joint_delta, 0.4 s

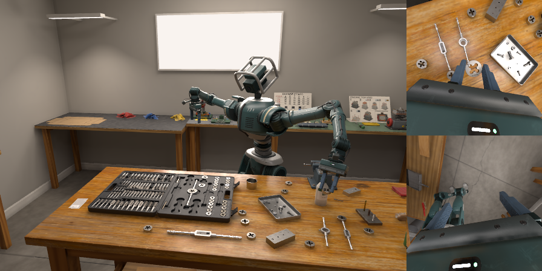R joints 136 88 -111 126 107 -109 41, 301 -368 241, 0 1 -100, 0 -100 -1, 110. L joints 57 131 -87 90 133 -41 142, 182 726 152, 50 17 -85, 33 -94 0, 37. Torso joints 453. Base. Camera 1200 1518 756, -43 -85 -29, -89 46 -1

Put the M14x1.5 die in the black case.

L467494565633465521513492 B500500500
